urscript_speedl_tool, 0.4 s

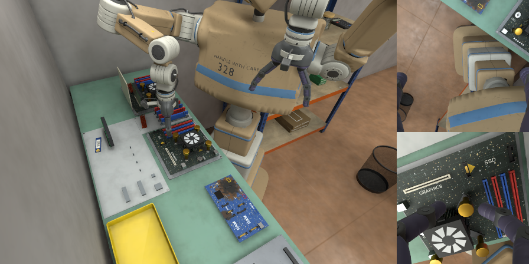R -92 615 629, 1 100 -1, -11 1 99, 36, tips 0 -28 146, 0 26 146. L 232 367 518, 0 100 0, -89 0 45, 126, tips 0 75 146, 0 -74 147. Base. Camera 719, 2 71 71, 100 -3 0

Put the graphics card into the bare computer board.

speedl(in_tool([0.246, 0.056, 0.000, 0.01, 0.00, 1.12]), a=5) # right
rq_move(175) # right
set_thumb([0.000, 0.000, 0.000]) # right
set_index([0.000, 0.000, 0.000]) # right
speedl(in_tool([0.000, 0.001, 0.000, 0.00, 0.00, 0.00]), a=5) # left
rq_move(0) # left
set_thumb([0.000, 0.000, 0.000]) # left
set_index([0.000, 0.000, 0.000]) # left
set_base([0.000, 0.000, 0.000])
